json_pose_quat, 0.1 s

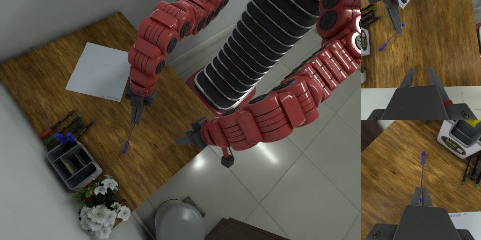R 776 33 800, 35 18 -92, 54 -84 5, 6. L 699 183 842, 16 -33 -93, -98 1 -17, 35. Camera 870 235 1400, -33 -17 -93, -75 64 15
{"right": {"position": [0.776, 0.033, 0.800], "rotation": [0.034, -0.938, -0.283, -0.198], "gripper": 0.006}, "left": {"position": [0.699, 0.183, 0.842], "rotation": [0.058, 0.680, -0.708, 0.179], "gripper": 0.035}}

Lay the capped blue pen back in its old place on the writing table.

{"right": {"position": [0.789, 0.041, 0.794], "rotation": [0.016, -0.961, -0.180, -0.210], "gripper": 0.000}}
